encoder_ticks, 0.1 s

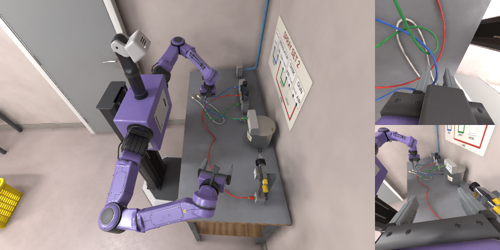R joints 149 97 43 111 121 86 -94, 436 -286 330, 17 89 -42, 99 -16 5, 94. L joints 135 82 36 134 -49 -100 2, 320 277 128, -21 -10 -97, -95 -22 23, 32. Torso joints 734. Base. Camera 460 -667 1080, -19 60 -77, 98 15 -12
3741,3153,2536,3312,3430,3022,984,94,3584,2976,2458,3576,1496,914,2070,32,734,0,0,2048

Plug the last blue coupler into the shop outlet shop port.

3741,3153,2536,3312,3430,3022,983,94,3559,2972,2444,3580,1450,955,2057,32,734,0,0,2048
